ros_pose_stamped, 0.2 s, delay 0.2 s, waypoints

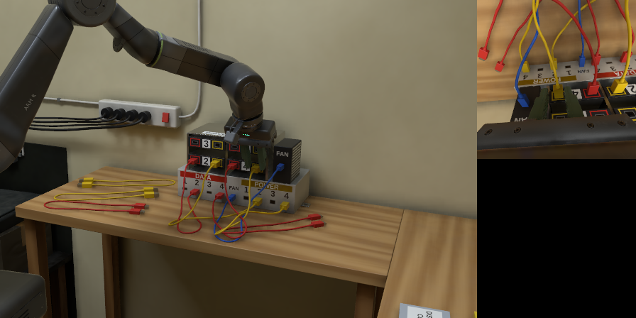R 546 -472 126, 43 -7 -90, 17 99 0, 26. Camera -706 -683 494, 94 19 -27, 20 -98 2
pose: {position: {x: 0.5460, y: -0.4719, z: 0.1264}, orientation: {x: 0.084, y: 0.971, z: -0.018, w: 0.223}}
gripper: {position: 0.0259}

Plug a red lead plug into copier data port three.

pose: {position: {x: 0.5127, y: -0.5352, z: 0.1501}, orientation: {x: 0.240, y: 0.934, z: -0.063, w: 0.255}}
